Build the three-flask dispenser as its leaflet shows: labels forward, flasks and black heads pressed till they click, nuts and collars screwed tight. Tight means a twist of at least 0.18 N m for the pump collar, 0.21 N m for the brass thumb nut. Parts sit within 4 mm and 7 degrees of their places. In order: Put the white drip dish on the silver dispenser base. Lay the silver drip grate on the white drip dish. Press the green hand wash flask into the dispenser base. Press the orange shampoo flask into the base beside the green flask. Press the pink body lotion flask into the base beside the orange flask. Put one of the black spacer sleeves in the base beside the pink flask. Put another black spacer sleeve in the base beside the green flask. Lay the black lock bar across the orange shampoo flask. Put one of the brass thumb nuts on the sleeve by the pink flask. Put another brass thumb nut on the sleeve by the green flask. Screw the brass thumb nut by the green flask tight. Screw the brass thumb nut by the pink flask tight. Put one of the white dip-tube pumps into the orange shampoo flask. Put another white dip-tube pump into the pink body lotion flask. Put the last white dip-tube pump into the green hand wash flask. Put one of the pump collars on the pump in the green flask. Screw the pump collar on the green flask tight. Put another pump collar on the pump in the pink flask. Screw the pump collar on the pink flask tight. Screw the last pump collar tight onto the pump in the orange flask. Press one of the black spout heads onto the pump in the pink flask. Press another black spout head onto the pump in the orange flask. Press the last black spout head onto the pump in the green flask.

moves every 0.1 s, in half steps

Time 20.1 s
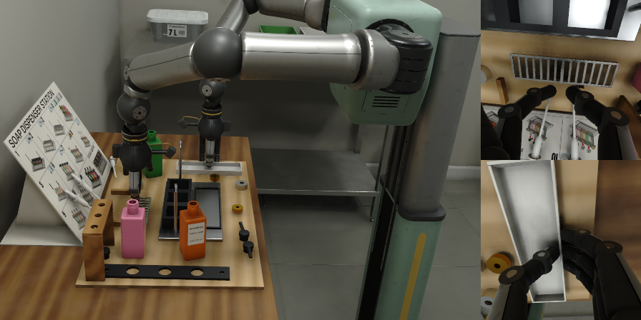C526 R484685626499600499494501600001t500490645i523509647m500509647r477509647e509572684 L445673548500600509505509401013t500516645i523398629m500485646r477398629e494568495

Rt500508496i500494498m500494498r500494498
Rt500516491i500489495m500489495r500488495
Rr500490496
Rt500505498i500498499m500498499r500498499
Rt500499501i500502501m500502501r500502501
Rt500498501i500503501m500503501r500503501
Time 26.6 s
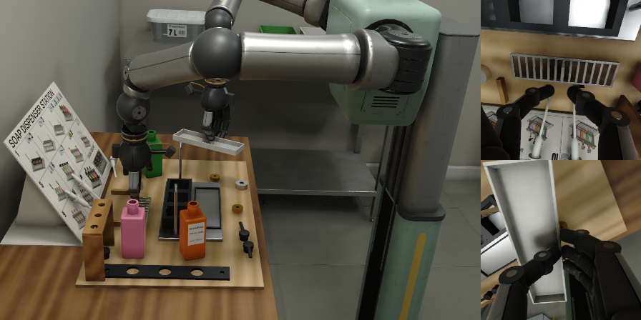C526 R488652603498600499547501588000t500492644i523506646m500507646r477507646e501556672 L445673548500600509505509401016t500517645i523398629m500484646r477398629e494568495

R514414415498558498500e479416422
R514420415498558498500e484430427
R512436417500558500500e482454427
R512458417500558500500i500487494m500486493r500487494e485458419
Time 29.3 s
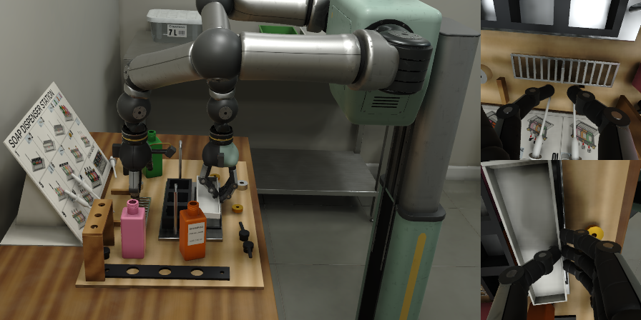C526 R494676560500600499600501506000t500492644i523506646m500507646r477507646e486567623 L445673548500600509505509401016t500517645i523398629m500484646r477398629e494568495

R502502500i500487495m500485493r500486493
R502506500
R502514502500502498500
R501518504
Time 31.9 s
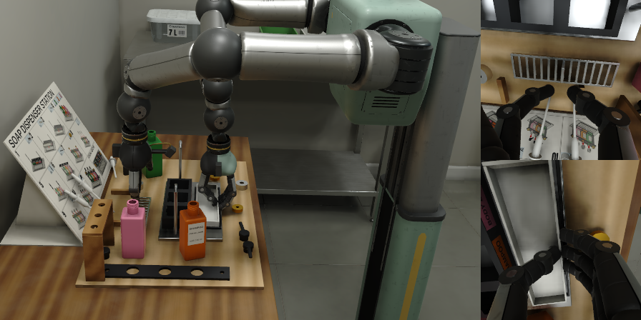C526 R494682560502600501600498505000t500492644i523506647m500506646r477507646e486571621 L445672548500600509505509401016t500517645i523398629m500484646r477398629e494568495

hold
Rt500516492i500490496m500489495r500490496 L502508500
Rt500506498i500497499m500496499r500496499 L504518501
Rt500499500i500501500m500501500r500501500 L506532501500500498500
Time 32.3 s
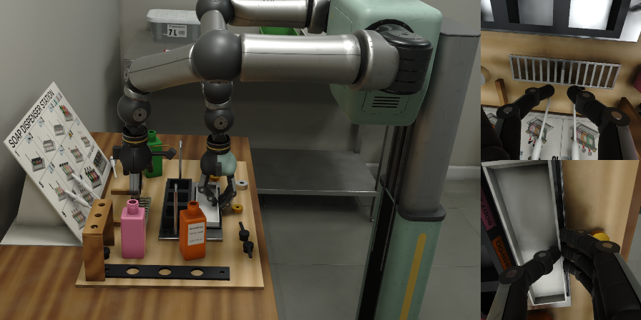C526 R494682560502600501600497505000t500491644i523506647m500506646r477507646e486571621 L446675548500600509505509401016t500517645i523398629m500484646r477398629e494569495

L504540501502500498500
Rt500500499i500501500m500501500r500501500 L504542501
Rt500500499i500502500m500502500r500501500 L502532500t500498500m500501500
Rt500498499i500504500m500504500r500504500 L504524501t500495500m500504500
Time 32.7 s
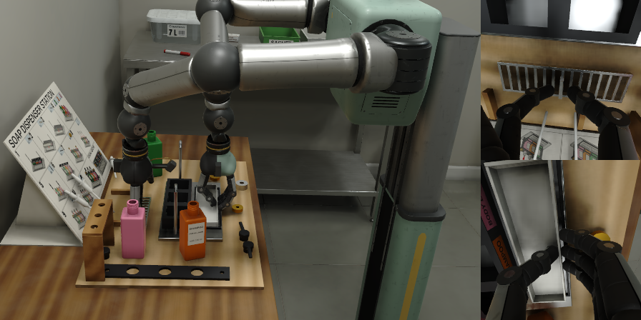C526 R494682560502600500600498505001t500489644i523507646m500507646r477508646e486571621 L446683548501599510505510401015t500517645i523398629m500484646r477398629e494575497

Rt500495499i500509500m500509500r500507500 L502514500t500495500
Rt500493501i500511501m500510501r500509501 Lt500495500m500504500
Rt500495501i500510501m500510501r500509501 L504500501t500495500m500504500
Rt500498501i500503501m500503501r500503501 Lt500500499m500504500
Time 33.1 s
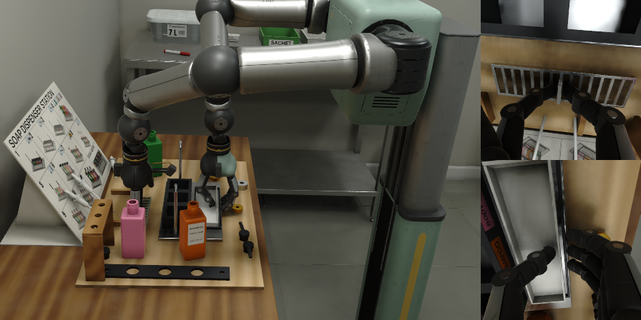C526 R494683560502600500600498505015t500484644i523517646m500517646r477516646e486572621 L446685548501599510505510401006t500512645i523398629m500489646r477398629e494577497

Ri500499500m500499500r500499500 Lt500499499m500501500
Rr500498500 Lt500494498i500501501m500507497r500501501
Rt500499501i500498500m500498500 Lt500489496i500505504m500514494r500505504
Lt500485494i500506505m500518491r500506505
Lt500486494i500506505r500506505
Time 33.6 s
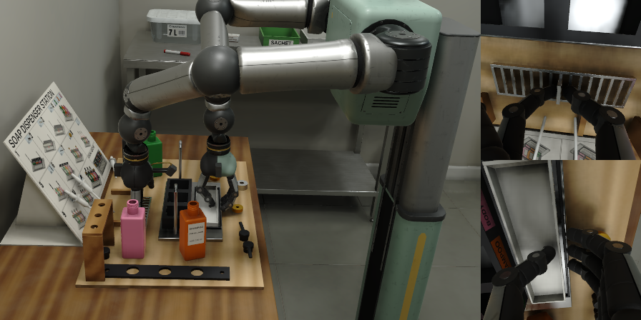C526 R494683560502600500600498505014t500484645i523515647m500516647r477515646e486572621 L446685548501599510505510401005t500512645i523402632m500490646r477402632e494577497

Li500506505m500519491r500506505
Li500507505r500507505
Li500507504r500507504
Rt500498501 Li500507504r500507504
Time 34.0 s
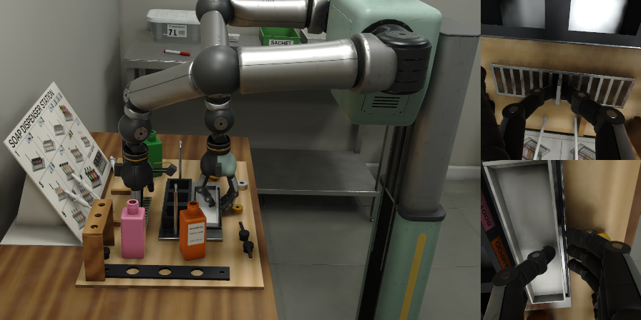C526 R494683560502600500600498505014t500484645i523515647m500515647r477515646e486572622 L446685549501600510505510401004t500512645i523410638m500490646r477410638e494577497

Li500507504r500507504
Li500507504r500507504
Li500507504r500507504
R502494502 Li500507503r500507503
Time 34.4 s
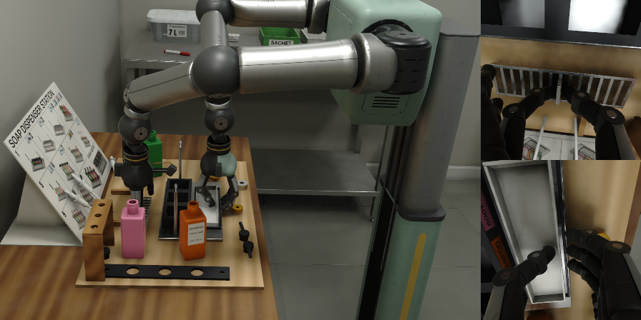C526 R494683560502600500600498505014t500484645i523515647m500515647r477515646e486572622 L446685549501600510505510401004t500512645i523418643m500490646r477418643e494577497

R502486500t500498501
R502466502t500499500
R499444504t500501500
R486426514500502500500
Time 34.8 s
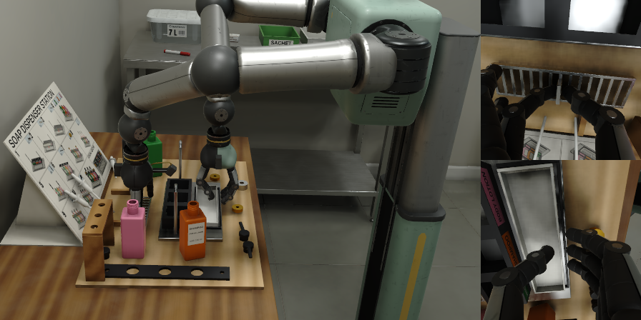C526 R493676560502600500600498505015t500482645i523515647m500515647r477515646e486567624 L446685549501600510505510401004t500512645i523423645m500490646r477423645e494577497

R472412528
R453402548500504500500 L502492500
R434400565500508502500 L502482500
R425410574500508502500e524436574 L506462503
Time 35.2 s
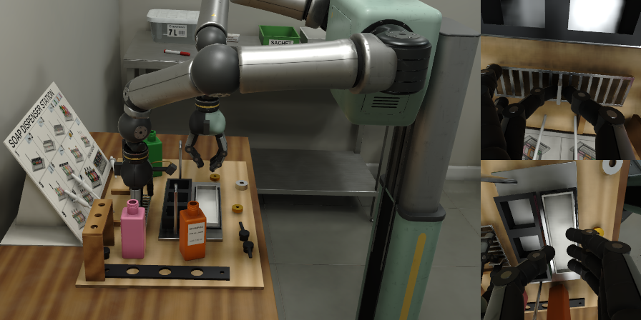C526 R483656570501600500600499501014t500483645i523515647m500515647r477515646e489554637 L446684548501600510505510401004t500512645i523423645m500491646r477423645e494576497

R420424579500508500500 L514440504e500462486
R420444579500508500500 L523418505e501446478
R418466579502508502500 L537402509m500516492e506440475
R418484579502508502500 L547396513e510436473
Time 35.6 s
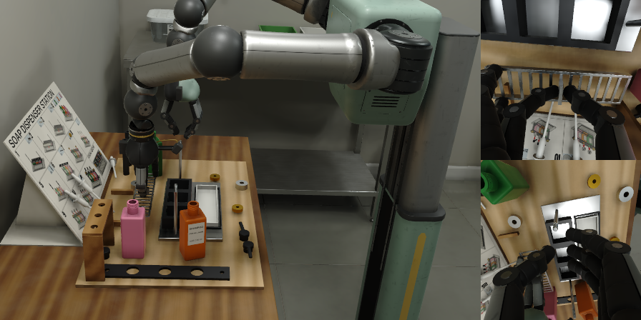C526 R465643587501600500600499495014t500483645i523515647m500515647r477515646e494545650 L451668550501599510505510401003t500512645i523423645m500492646r477423645e495565491

R418494579500508502500 L552394516
R425502574500506502500 L558402516
R434504565502506502500 L558408518500498498500
R451512549502506502500 L560436517
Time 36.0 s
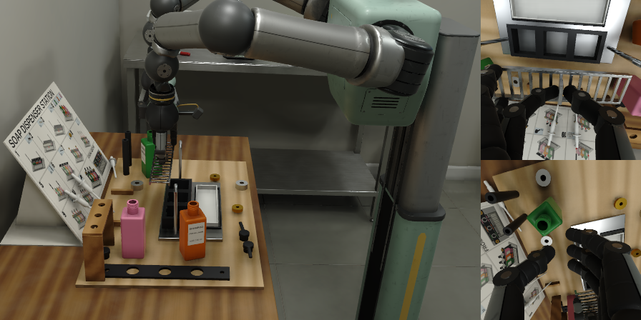C526 R448643604501600499600499490014t500483645i523515647m500515647r477515646e495546656 L462646553500599510506510401003t500512645i523423645m500492646r477423645e498552485

R469518530 L558472516
R486516514 L558514516
R495506503 L558552516e491530505
L557580514e488544510
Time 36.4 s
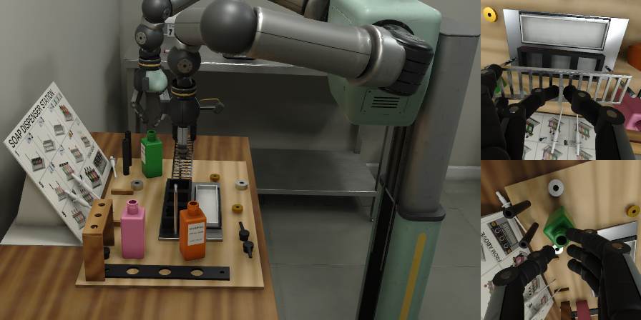C526 R443646608500600499599500489014t500483645i523515647m500515647r477515646e495548656 L475648557501600510506510401003t500512645i523423645m500492646r477423645e498554484

L557594514
R504500499 L557596514500502500500
L549584513
L539564510
